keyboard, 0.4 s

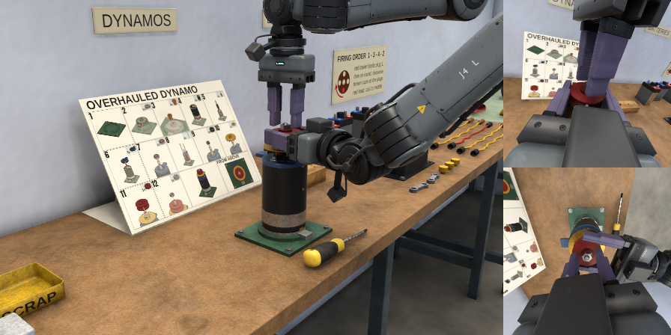R 64 188 900, 0 100 0, 85 0 -52, 34. L 62 218 903, -58 0 82, 82 0 58, 58. Base. Camera 427, 0 30 95, 100 1 0

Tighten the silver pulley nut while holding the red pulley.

R> r39 s1 L> z24
